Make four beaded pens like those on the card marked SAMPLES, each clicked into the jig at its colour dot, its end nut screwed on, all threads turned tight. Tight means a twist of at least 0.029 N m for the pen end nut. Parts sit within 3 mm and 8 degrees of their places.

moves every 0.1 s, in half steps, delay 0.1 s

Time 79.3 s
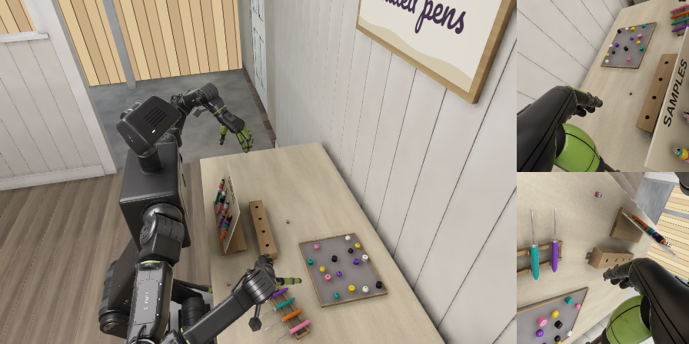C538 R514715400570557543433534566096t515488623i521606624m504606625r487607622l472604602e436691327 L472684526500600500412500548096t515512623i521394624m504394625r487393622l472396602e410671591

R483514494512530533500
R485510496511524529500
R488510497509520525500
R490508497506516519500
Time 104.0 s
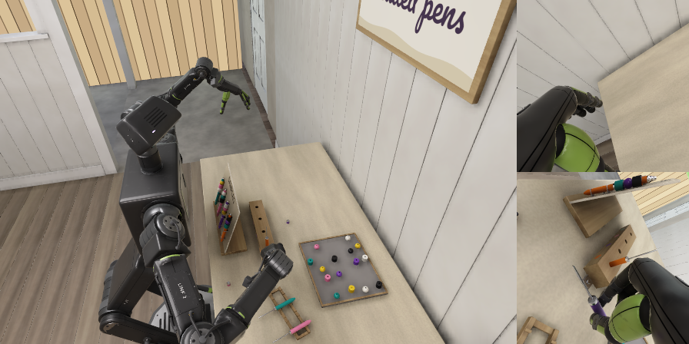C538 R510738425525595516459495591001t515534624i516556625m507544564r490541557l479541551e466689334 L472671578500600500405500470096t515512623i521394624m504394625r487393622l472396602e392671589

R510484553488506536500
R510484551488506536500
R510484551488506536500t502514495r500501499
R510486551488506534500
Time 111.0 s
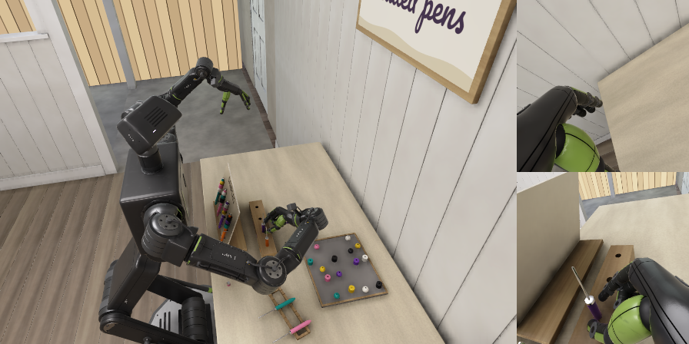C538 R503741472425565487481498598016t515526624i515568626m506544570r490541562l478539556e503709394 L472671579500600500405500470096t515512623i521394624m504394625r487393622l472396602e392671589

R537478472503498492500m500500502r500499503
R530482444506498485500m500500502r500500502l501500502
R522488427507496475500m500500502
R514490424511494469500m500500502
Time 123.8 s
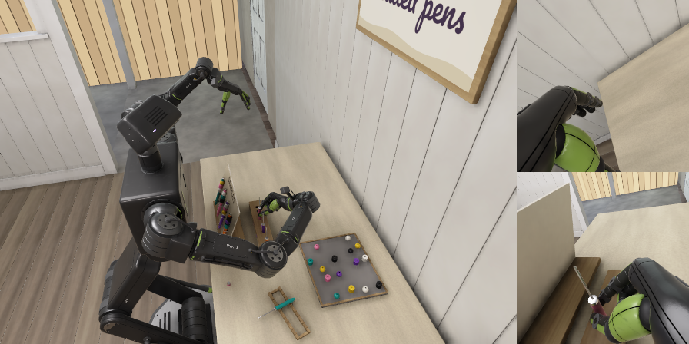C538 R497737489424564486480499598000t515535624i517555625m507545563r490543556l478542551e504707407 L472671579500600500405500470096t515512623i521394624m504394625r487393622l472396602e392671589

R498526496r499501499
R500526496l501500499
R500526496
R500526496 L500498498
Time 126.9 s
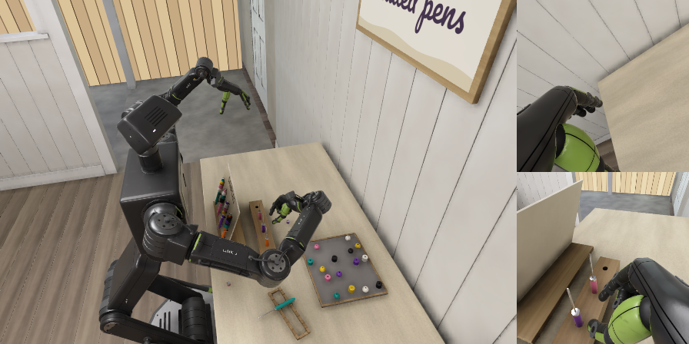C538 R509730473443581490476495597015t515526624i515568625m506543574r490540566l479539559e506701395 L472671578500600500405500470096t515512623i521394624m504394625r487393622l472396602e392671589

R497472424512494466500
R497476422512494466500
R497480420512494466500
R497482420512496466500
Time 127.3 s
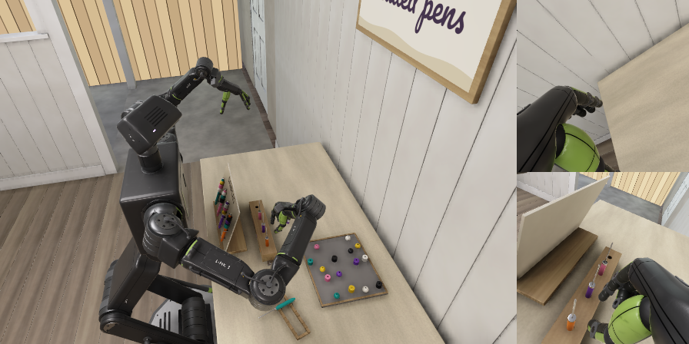C538 R510725457467594496471493595015t515526624i515568625m506543574r490540566l479539559e502697375 L472671579500600500405500470096t515512623i521394624m504394625r487393622l472396602e392671589

R497486420512496466500
R497492420512494464500
R497496420510494465500
R497498418510494467500
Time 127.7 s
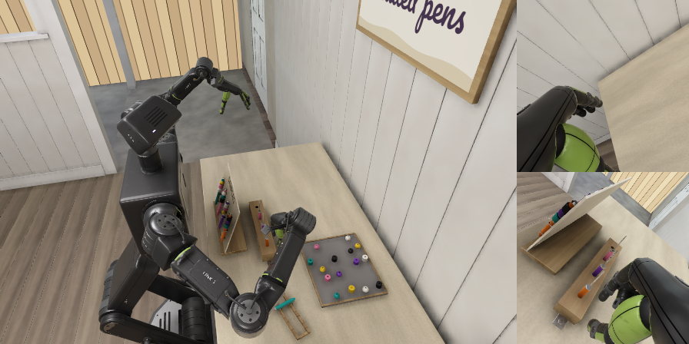C538 R511723440493600505465493594015t515526624i515568625m506543574r490540566l479539559e491694356 L472671579500600500405500470096t515512623i521394624m504394625r487393622l472396602e392671589

R497504418512494466500
R497508420512494466500
R497512420512494466500
R497516420512494464500
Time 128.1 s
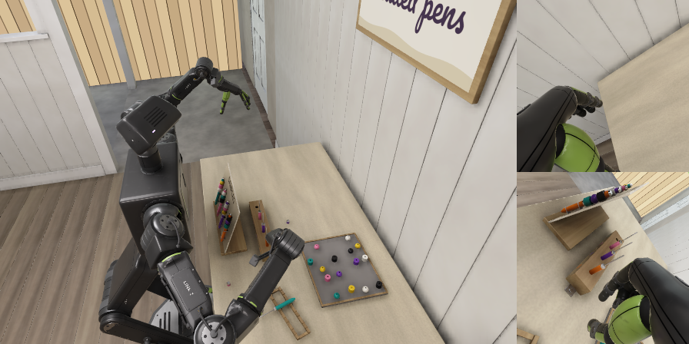C538 R512724423518597514460494591015t515526624i515568625m506543574r490540566l479539559e474689339 L472671579500600500405500470096t515512623i521394624m504394625r487393622l472396602e392671589

R497522424512494464500
R498528426512494466500
R498538430512494466500
R499548436512494464500
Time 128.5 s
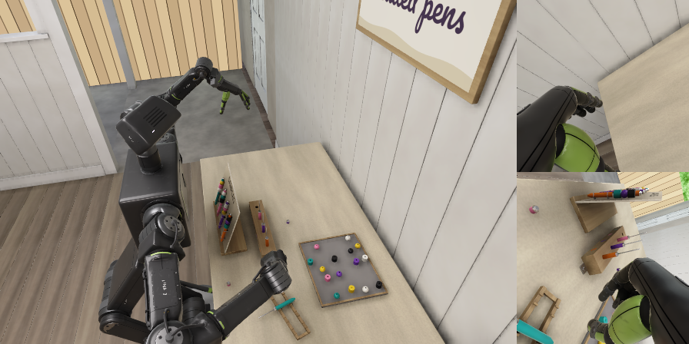C538 R513729407541588524455496589015t515526624i515568625m506543574r490540566l479539559e453676328 L471671578500600500405500470096t515512623i521394624m504394625r487393622l472396602e392671589

R500558448509496471500
R500562462506496479500
R500552478503496488500
R499532492501498494500
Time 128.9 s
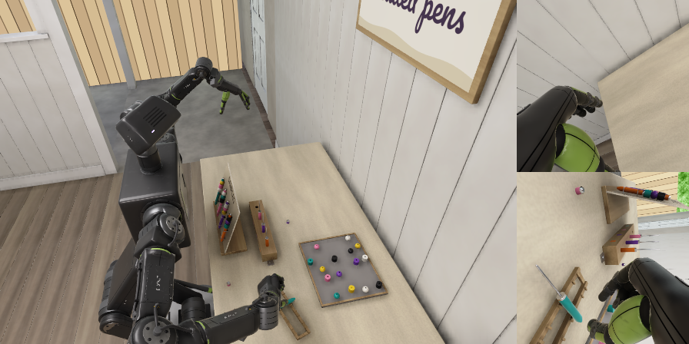C538 R513742397557576531452500588015t515526624i515568625m506543574r490540566l479539559e446668327 L471671578500600500405500470096t515512623i521394624m504394625r487393622l472396602e392671589

R500514500
hold
R498500500
hold
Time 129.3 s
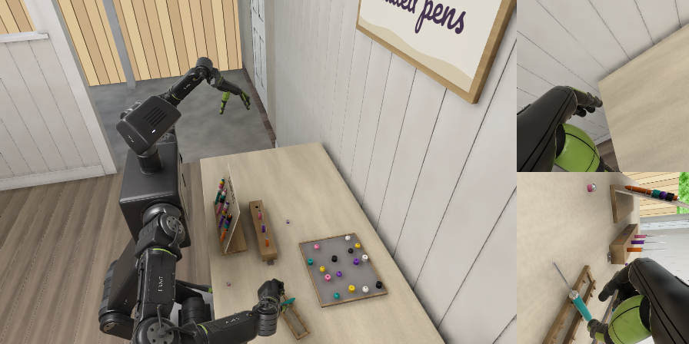C538 R514744397557576532452500588015t515526624i515568625m506543574r490540566l479539559e446669327 L471671578500600500405500470096t515512623i521394624m504394625r487393622l472396602e392671589

hold
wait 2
R502498502
hold
R502500502
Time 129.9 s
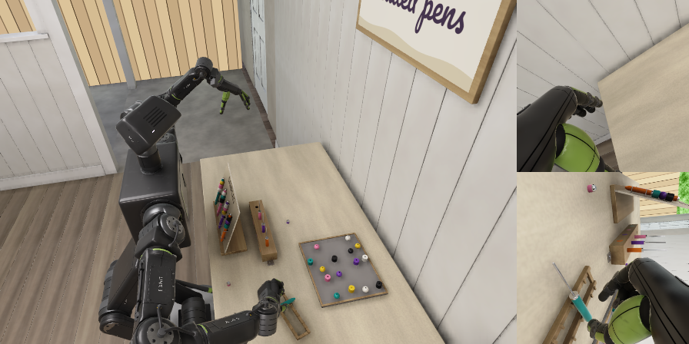C538 R514744397557576532452500588015t515526624i515568625m506543574r490540566l479539559e446669327 L471671578500600500405500470096t515512623i521394624m504394625r487393622l472396602e392671589

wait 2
R500498500
R500502500
R498508500
R498518500
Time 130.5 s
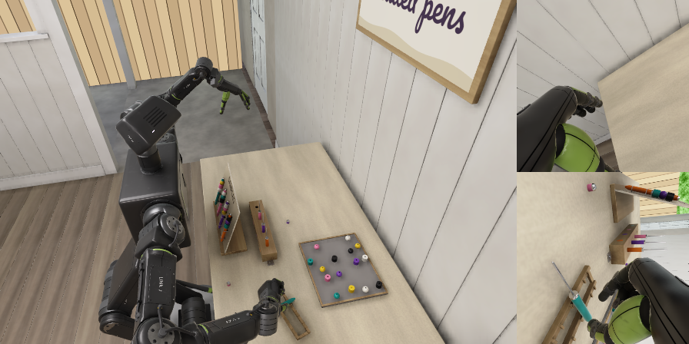C538 R514745397557576532452500588015t515526624i515568625m506543574r490540566l479539559e447670327 L471671578500600500405500470096t515512623i521394624m504394625r487393622l472396602e392671589

R498526500
R500528500
R500522500
R500514500498500500500
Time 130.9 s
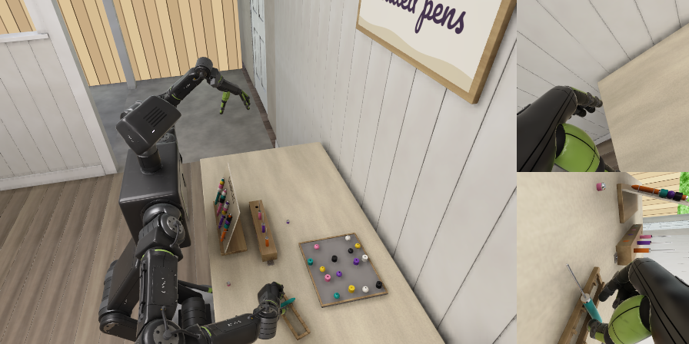C538 R514750397557576532452500588015t515526624i515568625m506543574r490540566l479539559e448672327 L471671578500600500405500470096t515512623i521394624m504394625r487393622l472396602e392671589

hold
hold
hold
Rt500504500i500496500
hold
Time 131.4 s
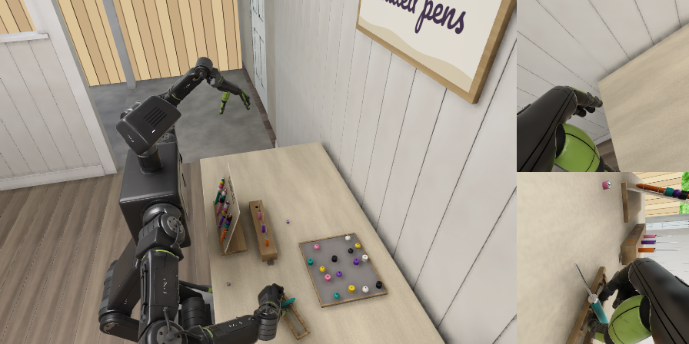C538 R514752397557576531452501588015t515526624i515568625m506543574r490540566l479539559e449673327 L471671578500600500405500470096t515512623i521394624m504394625r487393622l472396602e392671589

Rt500504500i500496500
Rt500504500i500496500
Ri500496500
Rt500503500i500496500
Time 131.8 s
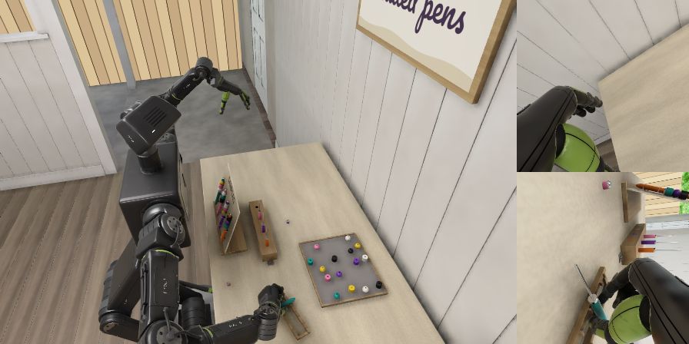C538 R514752397557576531452501588007t515531624i515563625m506544574r490540566l479539559e449673327 L471671578500600500405500470096t515512623i521394624m504394625r487393622l472396602e392671589

Rt500504500i500496500
Ri500496500
Rt500504500i500495500
Rt500501499i500498499
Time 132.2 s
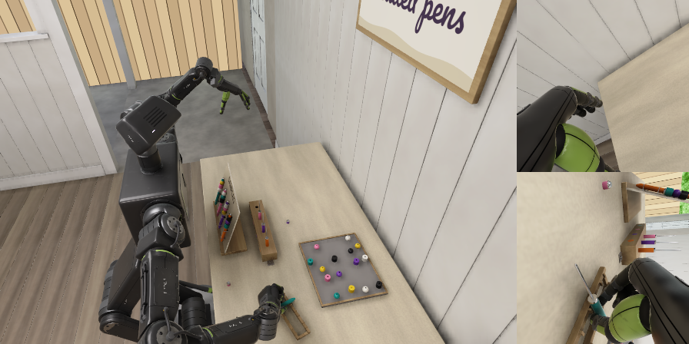C538 R514752397557576531452501588002t515534624i516559626m506544574r490540566l479539559e449673327 L471671578500600500405500470096t515512623i521394624m504394625r487393622l472396602e392671589

Rt501506498i501493498m500500498r500500499l500500499
Rt501512496i502488495m500500497r500500497l500500497
R500494500t502514495i502487495
R500484500i502487495m500500497r500500497
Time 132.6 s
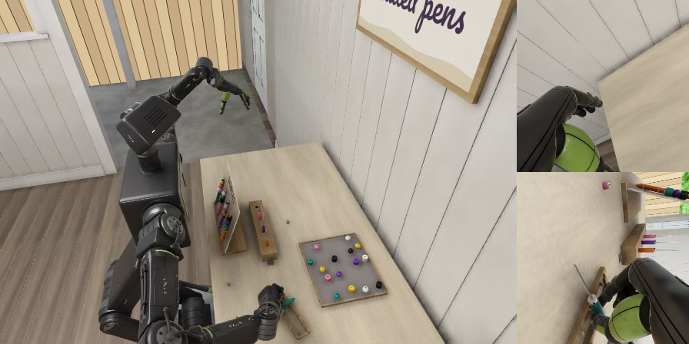C538 R514752397557576531452501588001t515535624i516557625m506544572r490540564l479539557e449673327 L471671578500600500405500470096t515512623i521394624m504394625r487393622l472396602e392671589

R499468508t502514496m500500497r500500497l501501498
R501452524498502504500m500500497l501501498
R501444546497504512500m500500497r500500497l501501498
R501444566495506525500m500500497r500500497l500500498
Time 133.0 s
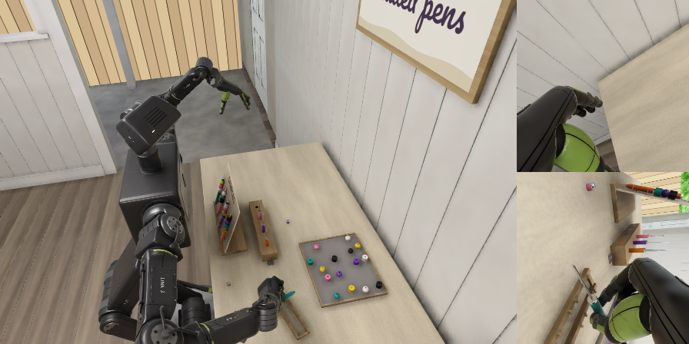C538 R513744401556578530453500588000t515535624i516557625m506544569r490540561l479540555e448671327 L471671578500600500405500470096t515512623i521394624m504394625r487393622l472396602e392671589

R503452576493506531500
R503460578492508535500m500500497r500501497l500500498
R503464576492510535500e574562530
R505464576492512535500e583554541
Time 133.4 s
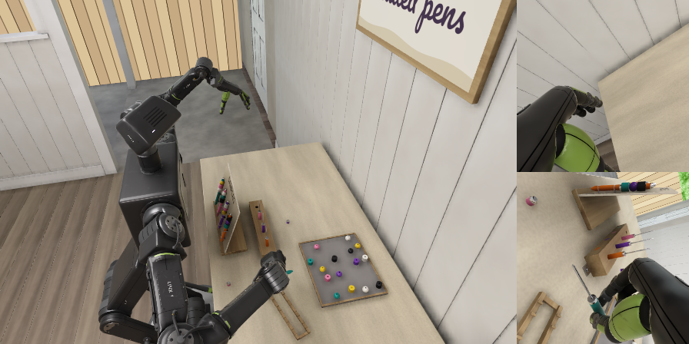C538 R513735417537590523457495590000t515535624i516557625m506544566r491541558l479540553e457680329 L471671578500600500405500470096t515512623i521394624m504394625r487393622l472396602e392671589

R503468576490510535500m500501497r499501499l500501499
R501470578490510535500
R503472578492510535500
R503476578492510535500r500502499l500501499
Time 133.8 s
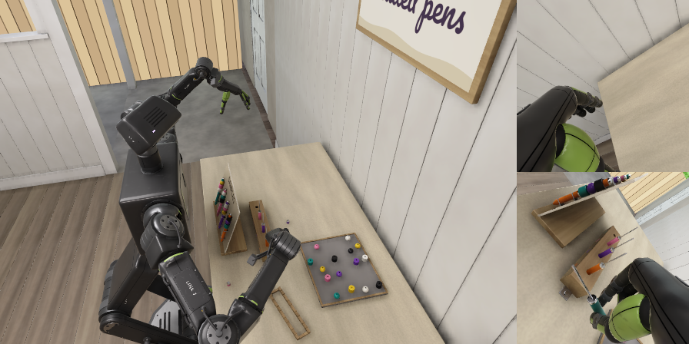C538 R512729434514598514466492594001t515535624i516557625m506545563r490542557l479541551e475691340 L472671579500600500405500470096t515512623i521394624m504394625r487393622l472396602e392671589

R501480578492510535500
R501482580492510535500
R501484580492508535500
R501488580492508535500
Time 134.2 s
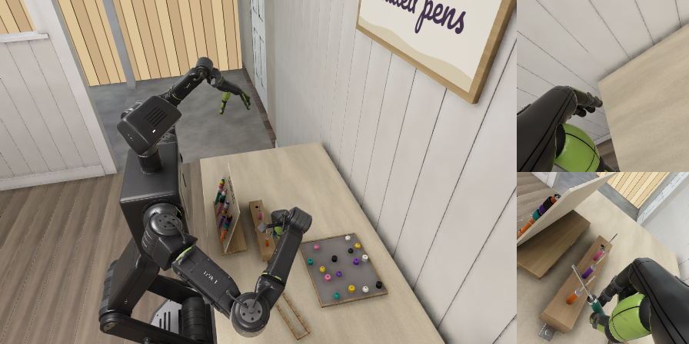C538 R512725451488599507475490596001t515535624i516557625m506545563r490543556l478542551e492696357 L472671579500600500405500470096t515512623i521394624m504394625r487393622l472396602e392671589

R499492581492510535500
R499494579492510533500
R501496576494508533500
R501500578494508533500
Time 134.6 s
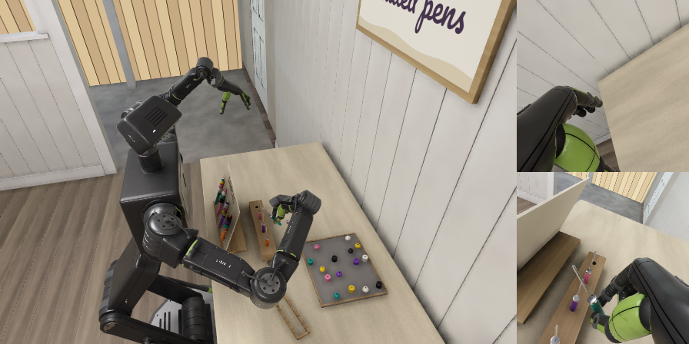C538 R511723469463593502484491598001t515535624i516557625m506545563r490543556l478542551e502697376 L472672579500600500405500470096t515512623i521394624m504394625r487393622l472396602e392671589

R501504578492510533500
R501506578492510533500
R499510579492510535500
R499510579492508533500
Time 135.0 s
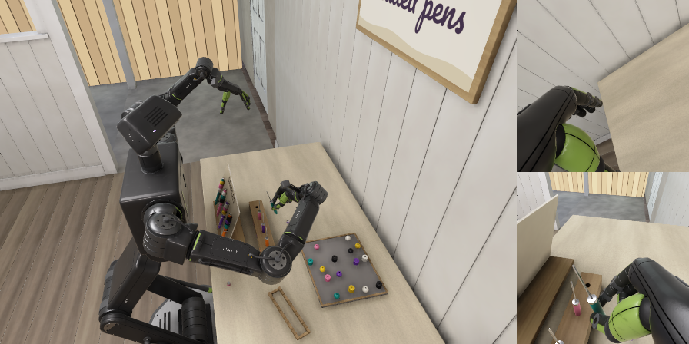C538 R510724486440580499492495600001t515535624i516557625m506545563r490543556l478542551e507699395 L472671579500600500405500470096t515512623i521394624m504394625r487393622l472396602e392671589

R499512579493508529500
R498512575496506521500
R497514559497504512500
R496512537
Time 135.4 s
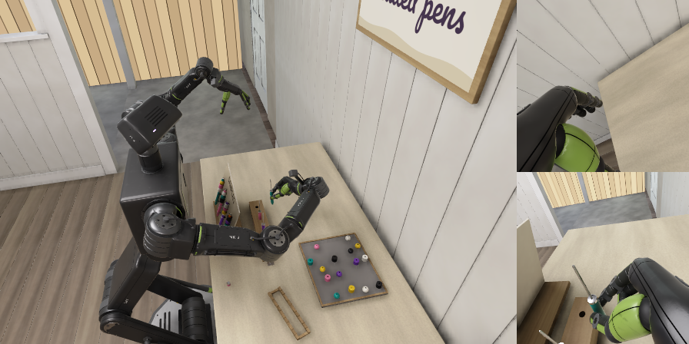C538 R510726503425566499497499600001t515535624i516557625m506545563r490543556l478542551e506700415 L472672579500600500405500470096t515512623i521394624m504394625r487393622l472396602e392671589

R498508516500502500500
hold
hold
hold
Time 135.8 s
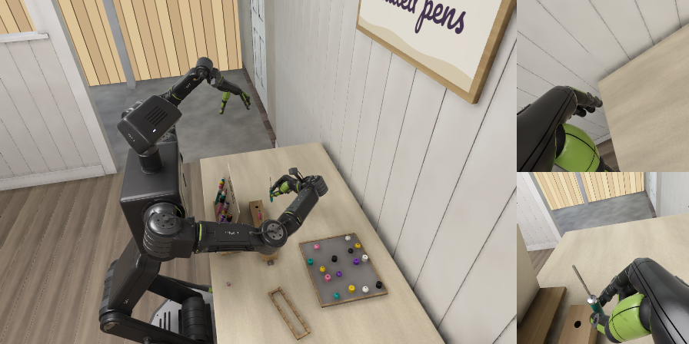C538 R509728507424565499498499600001t515535624i516557625m506545563r490543556l478542551e505700422 L472671579500600500405500470096t515512623i521394624m504394625r487393622l472396602e392671589

R498498498
hold
hold
R498498496
R497498494500500502500
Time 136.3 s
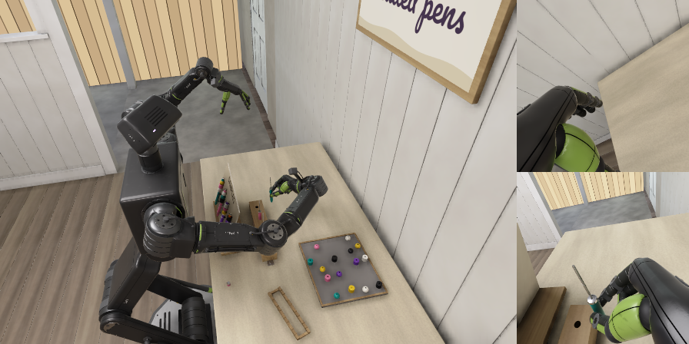C538 R509728507424565499498499600001t515535624i516557625m506545563r490543556l478542551e505700422 L472671579500600500405500470096t515512623i521394624m504394625r487393622l472396602e392671589

hold
hold
R498496498
R496496498
R490498499
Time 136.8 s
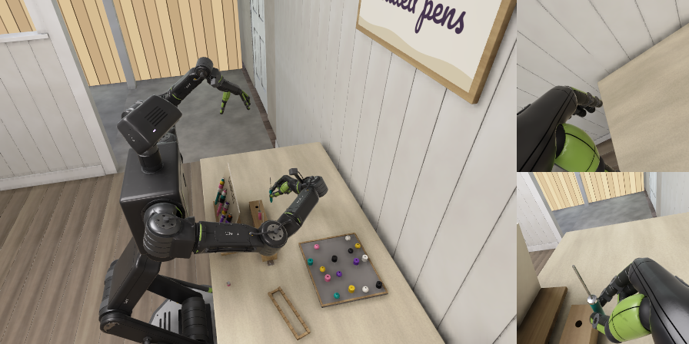C538 R509728507424565499498499600001t515535624i516557625m506545563r490543556l478542551e505700421 L472671579500600500405500470096t515512623i521394624m504394625r487393622l472396602e392671589

R477498497
R457500497
R443502496498500502500
R441506497
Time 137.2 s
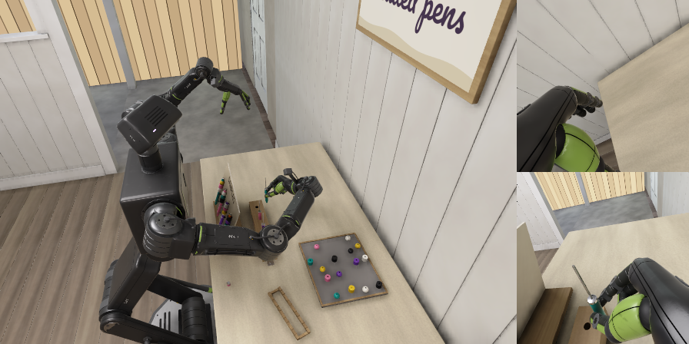C538 R503728507424565499498500600001t515535624i516557625m506545563r490543556l478542551e505702418 L472672579500600500405500470096t515512623i521394624m504394625r487393622l472396602e392671589

R447512498498500502500
R468520498
R486524498
R496522498
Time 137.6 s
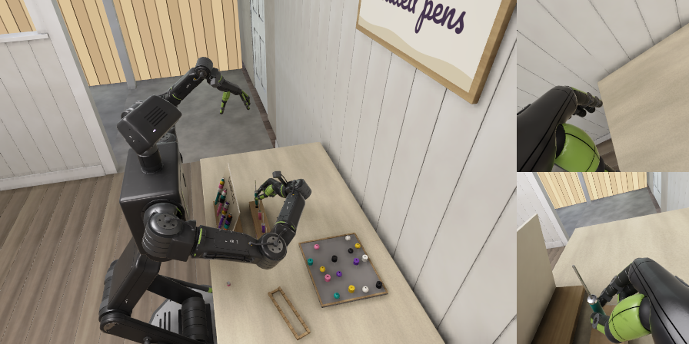C538 R494732506423564498498501600001t515535624i516557625m506545563r490543556l478542551e504706414 L471671579500600500405500470096t515512623i521394624m504394625r487393622l472396602e392671589

R498518498
hold
hold
R498498498
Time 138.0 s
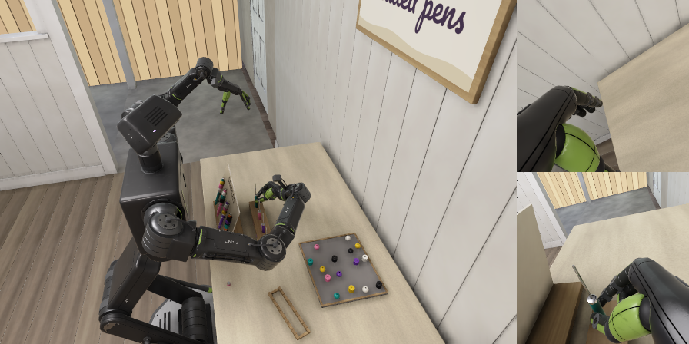C538 R494735506423563498498501600001t515535624i516557625m506545563r490543556l478542551e503708414 L472671579500600500405500470096t515512623i521394624m504394625r487393622l472396602e392671589

hold
Rt503518493i503485494m500500501l500500501
R500506496t504528487i505475488r500500501
R500514496t505534482i506469483
R498520496500500498500t505534483i506468483
R498522498i507468482r500500499
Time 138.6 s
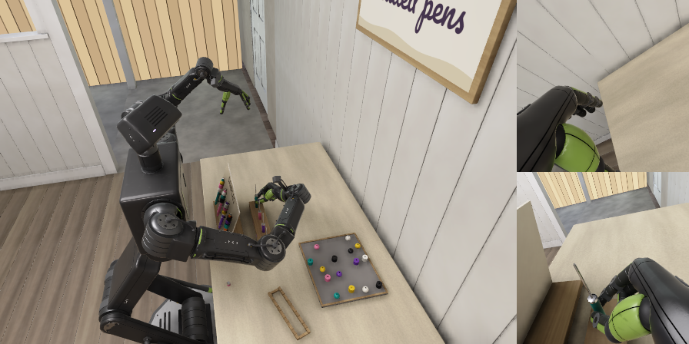C538 R494737506423564498498501600000t515537624i516557625m506545563r490543556l478542551e503708414 L472671579500600500405500470096t515512623i521394624m504394625r487393622l472396602e392671589

R498526496500500498500m500500499
R498524496l500500499
R500528496
R498530496
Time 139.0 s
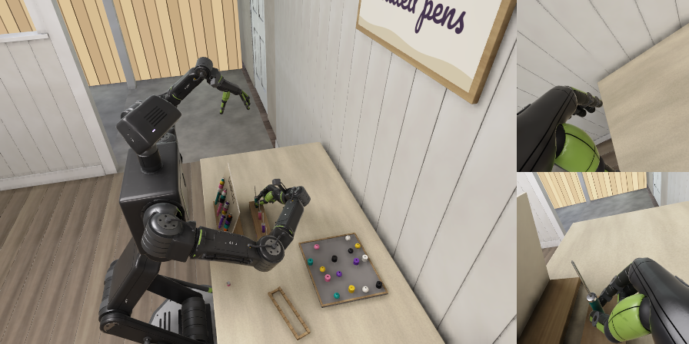C538 R494740507423564499499500600000t517537624i516557625m507545563r490543556l478542551e502710414 L471671579500600500405500470096t515512623i521394624m504394625r487393622l472396602e392671589

R498520496
R498510496500500498500
hold
hold
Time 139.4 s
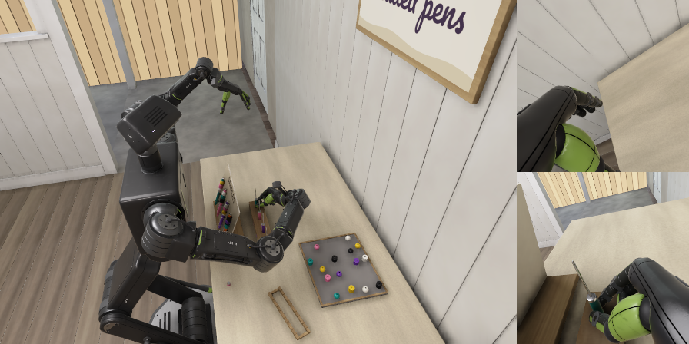C538 R494743507424564499498500600000t517536624i516557625m507545563r490543556l478542551e502711415 L472671579500600500405500470096t515512623i521394624m504394625r487393622l472396602e392671589

hold
R498500496t502534483
R498494496
R498494496
hold
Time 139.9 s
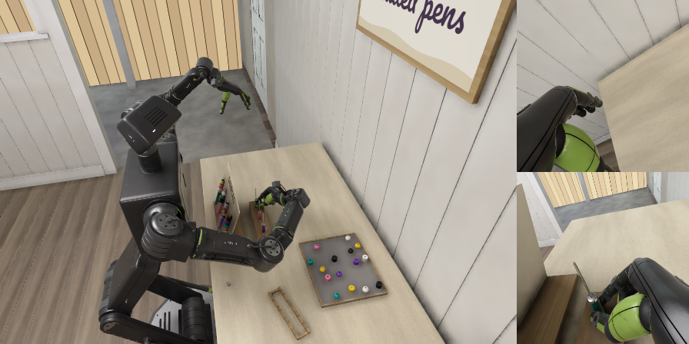C538 R494743507424565499498500600000t516537624i516557625m507545563r490543556l478542551e502710414 L472672579500600500405500470096t515512623i521394624m504394625r487393622l472396602e392671589

hold
hold
hold
R498494496
hold
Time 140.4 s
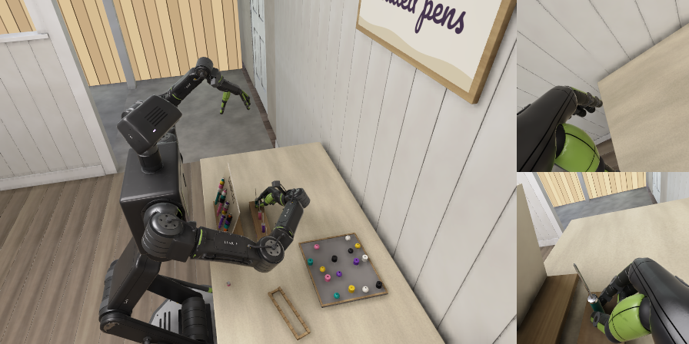C538 R494742506424565499499501600000t515537624i516557625m507545563r490543556l478542551e502710414 L472671579500600500405500470096t515512623i521394624m504394625r487393622l472396602e392671589

R500494498
hold
hold
Rt503526488i505475488
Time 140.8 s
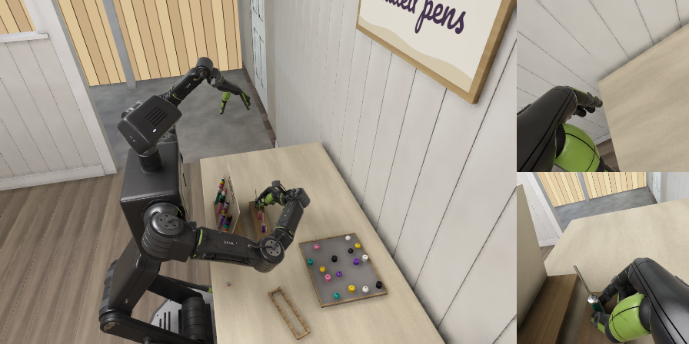C538 R494742506424565498498501600000t515537624i516557625m507545563r490543556l478542551e502710414 L472671579500600500405500470096t515512623i521394624m504394625r487393622l472396602e392671589

R498494498t501509497i502491497
Rt500499500i500501500
Rt500497500i499503500
Rt500495500i499504500
Rt501490500i499509500m500499505r500498504l501498503
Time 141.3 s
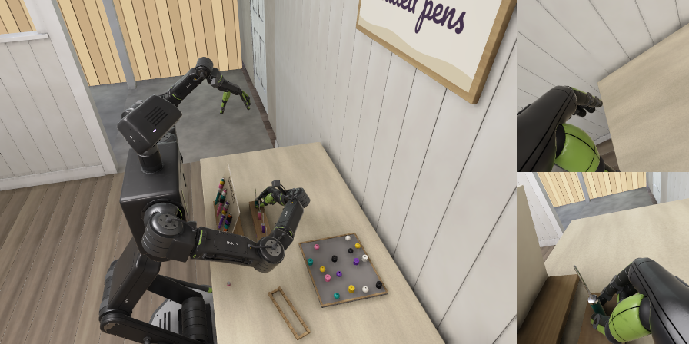C538 R494742506424565499498500600004t514534624i516560625m507545563r490543556l478542551e502710414 L472671579500600500405500470096t515512623i521394624m504394625r487393622l472396602e392671589

Rt501492500m500499504l500499503
Rt501495500i500505500m500499508r500498507l501498506
R500500498i500501500m500500504r500499505l500499503
R500502498m500501504r500500504l500500502
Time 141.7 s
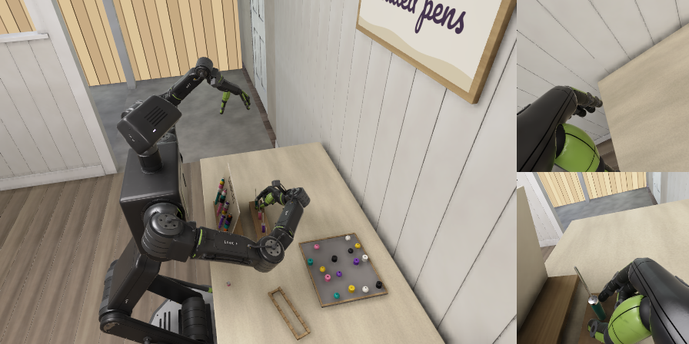C538 R494742506424565499498500600015t515526624i515568625m507544567r490541560l478540554e502710414 L472671579500600500405500470096t515512623i521394624m504394625r487393622l472396602e392671589

Rm500500502r500500502l500500502
Rm500500502r500500502
Rm500500502r500500502
Rm499500502l501500502
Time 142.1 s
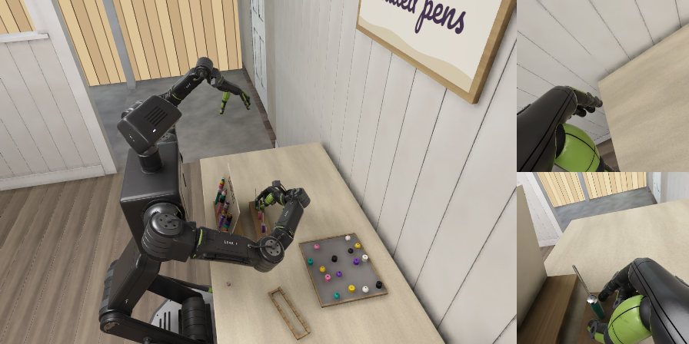C538 R494742506424565498498501600015t515526624i515568625m507544572r490540565l478540558e502710414 L472671579500600500405500470096t515512623i521394624m504394625r487393622l472396602e392671589

R506494497r500500501
R516488496m500500502
R532472498m500500501l500499501
R552452498
R560434499
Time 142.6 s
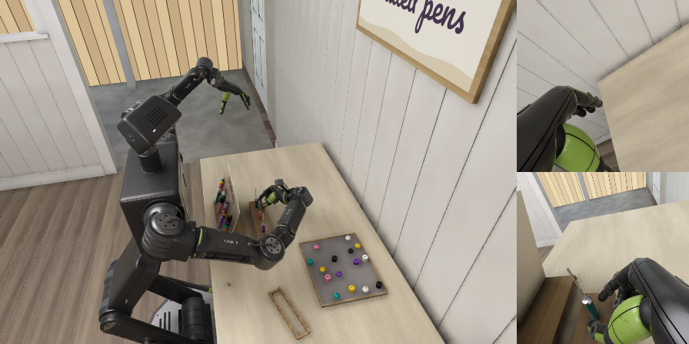C538 R498740506424565499498500600015t515526624i515568625m506544574r490540566l479540559e503708416 L472671579500600500405500470096t515512623i521394624m504394625r487393622l472396602e392671589

R554424498
R538432498
R522450498
R510470499
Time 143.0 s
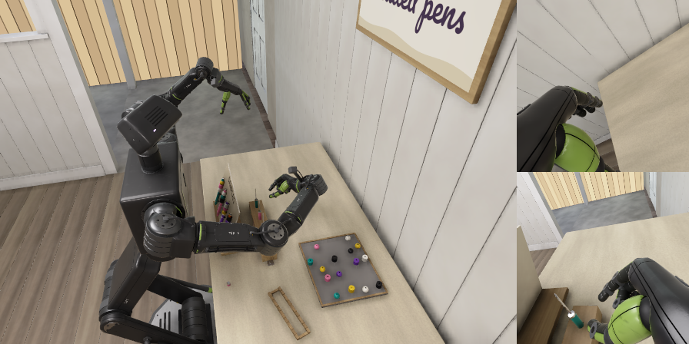C538 R510724507424565498498500600015t515526624i515568625m506544574r490540566l478539560e506697422 L472672579500600500405500470096t515512623i521394624m504394625r487393622l472396602e392671589

hold
R500496498
hold
hold
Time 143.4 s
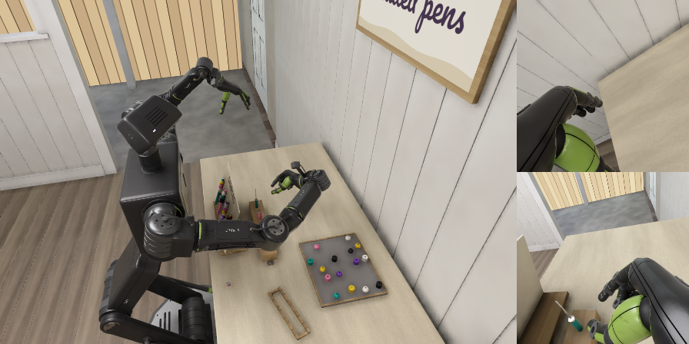C538 R511722507424565498498500600015t515526624i515568625m506544574r490540566l478539560e506696422 L472671579500600500405500470096t515512623i521394624m504394625r487393622l472396602e392671589

hold
hold
R496496496
hold
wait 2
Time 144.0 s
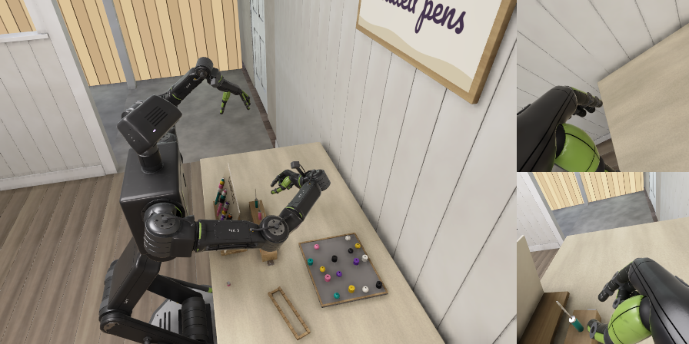C538 R511721507424565498498500600015t515526624i515568625m506544574r490540566l478539560e506696422 L472671579500600500405500470096t515512623i521394624m504394625r487393622l472396602e392671589

Rt500499501i500502501m500500501
Rt500492502i500511502m500501510
Rt500478502i501524502m499513534
Rt500469500i504530499m497541548
Rt500470497i506524497m498553540
Ri506516496m501550518
